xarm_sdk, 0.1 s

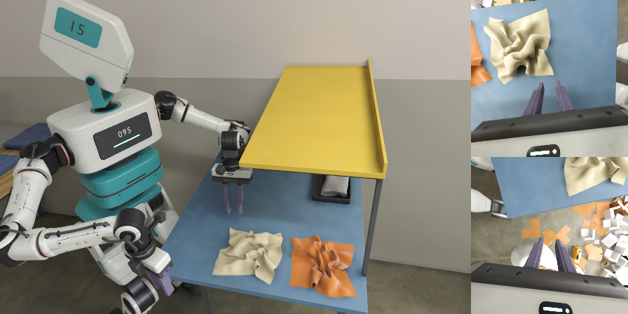R 515 -194 78, -2 14 -99, 99 11 0, 30. L 459 160 77, 6 -12 -99, -88 -47 0, 29. Base. Camera 1109 -469 841, -60 61 -52, 75 66 -9
right.set_servo_cartesian([514.7, -194.5, 78.4, -179.9, -8.1, 96.2])
right.set_gripper_position(202)
left.set_servo_cartesian([459.0, 159.8, 77.0, 179.8, -7.7, -62.2])
left.set_gripper_position(196)
base.move(0.0, 0.0, 0.0)

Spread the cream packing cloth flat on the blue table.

right.set_servo_cartesian([514.8, -194.4, 78.4, -179.9, -8.1, 96.7])
left.set_servo_cartesian([465.6, 141.0, 77.4, 179.8, -7.7, -64.6])
base.move(0.0, 0.0, 2.2)
